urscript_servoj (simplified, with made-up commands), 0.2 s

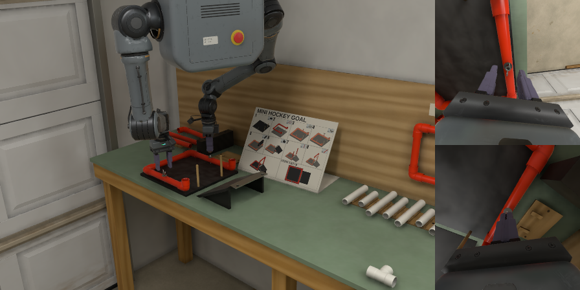R joints 44 27 -81 66 -59 -30 -120, 441 -188 88, 0 0 -100, 84 -54 0, 2. L joints -3 0 -29 83 8 -80 20, 361 74 89, 0 0 -100, 1 100 0, 44. Torso joints 767. Base. Camera -1390 665 873, 84 -41 -36, -45 -89 -4
right: servoj([0.7742, 0.4742, -1.4119, 1.1558, -1.0262, -0.5232, -2.0961])
right: rq_move(250)
left: servoj([-0.0569, 0.0041, -0.4984, 1.4511, 0.1443, -1.3940, 0.3460])
left: rq_move(136)
set_torso([0.767])
set_base([0.000, 0.000, 0.0000])

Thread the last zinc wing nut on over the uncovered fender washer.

right: servoj([0.7652, 0.4584, -1.4237, 1.1163, -0.9911, -0.5131, -2.1239])
right: rq_move(255)
left: servoj([-0.0518, -0.0052, -0.4915, 1.3998, 0.1393, -1.3503, 0.3449])
set_base([0.000, 0.000, -0.0002])
